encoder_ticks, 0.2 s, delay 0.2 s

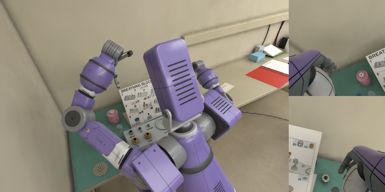R joints 40 63 14 86 63 -79 22, 498 -524 202, 13 28 -95, 90 -44 -1, 19, tips 17 23 107, 17 71 108, 6 44 74, -10 40 66. L joints 131 21 -58 91 73 -115 61, 486 50 480, 0 0 -100, -100 0 0, 96, tips 15 12 123, 21 -106 124, 4 -106 125, -13 -107 122. Torso joints 469. Base. Camera -171 349 910, 63 -48 -61, -64 -76 -7
2507,2760,2206,3030,2762,1145,2297,19,17,23,107,17,71,108,6,44,74,-10,40,66,3537,2291,1393,3084,2874,740,2745,96,15,12,123,21,-106,124,4,-106,125,-13,-107,122,469,0,0,2048

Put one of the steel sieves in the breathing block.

2470,2686,2202,2917,2622,1292,2390,19,16,23,107,16,71,108,6,44,74,-10,40,65,3537,2291,1392,3084,2874,739,2744,96,15,12,123,21,-106,124,4,-106,125,-13,-107,122,469,0,0,2048
